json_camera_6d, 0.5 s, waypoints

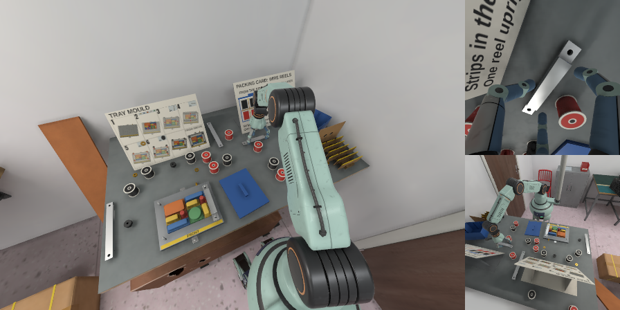R 139 -114 936, 0 62 78, 38 73 -58, 85, tips 0 -22 146, 56 32 147, -56 32 147. Base. Head -25 52. Camera 1521, 0 -62 -79
{"arm": {"position": [0.139, -0.114, 0.936], "rotation": [0.927, -0.295, 0.232, 0.375, 0.725, -0.577], "gripper": 0.085, "thumb": [0.000, -0.022, 0.146], "index": [0.056, 0.032, 0.147], "middle": [-0.056, 0.032, 0.147]}, "base": [0.000, 0.000, 0.000], "head": [-0.435, 0.907]}

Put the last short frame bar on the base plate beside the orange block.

{"arm": {"position": [0.139, -0.106, 0.947], "rotation": [0.927, -0.296, 0.231, 0.376, 0.727, -0.575], "gripper": 0.085, "thumb": [0.000, -0.023, 0.146], "index": [0.056, 0.032, 0.147], "middle": [-0.057, 0.033, 0.147]}, "base": [0.000, 0.000, 0.000], "head": [-0.436, 0.905]}
